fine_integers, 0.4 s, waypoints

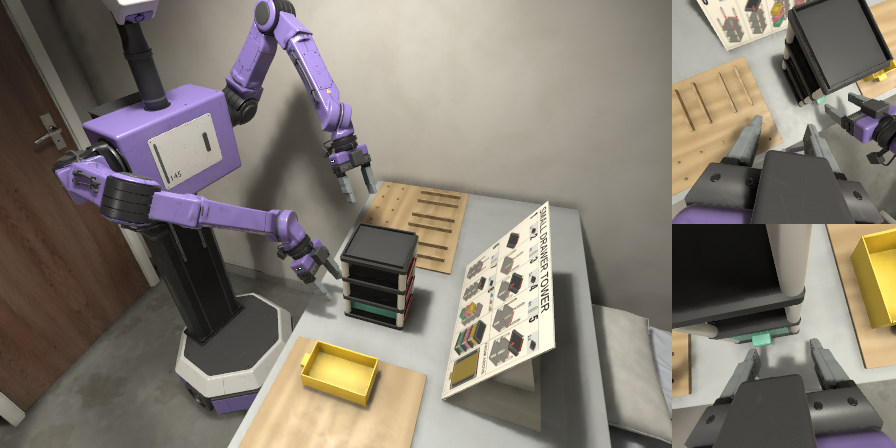R 587 10 71, 55 15 -82, 25 -97 -1, 72. L 559 200 238, 45 -16 -88, -34 -94 0, 60. Base. Camera 1047 -519 821, -50 61 -62, 81 59 -7
58711,994,7090,-29033,-3646,-9025,7209,55870,19982,23845,29187,-5155,7431,6019,0,0,0

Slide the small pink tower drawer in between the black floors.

61190,-10810,6936,-29046,-3634,-8985,7209,55921,19919,23790,29193,-5155,7418,6019,8,0,-5
